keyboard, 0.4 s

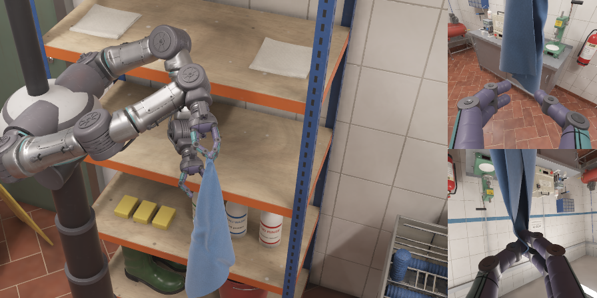R -22 766 848, 20 34 -92, 98 0 21, 0, tips 0 0 96, 8 3 99, -8 0 97. L -53 992 967, 22 30 -93, -97 0 -23, 22, tips 0 17 96, 8 -16 96, -8 -16 96. Camera 2342, 0 66 75, 100 -1 0

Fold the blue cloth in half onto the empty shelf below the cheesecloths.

R> r1 L> a11 f15 s51 i2 q5 j1 z5
